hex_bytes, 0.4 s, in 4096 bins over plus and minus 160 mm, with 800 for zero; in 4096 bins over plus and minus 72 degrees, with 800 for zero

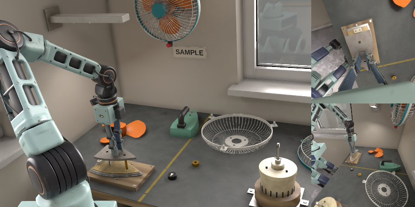R -216 678 1159, 0 100 0, 47 0 88, 17. Camera 793, -5 41 91, 99 11 0

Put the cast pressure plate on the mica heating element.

7FD8078AD800800800EF3
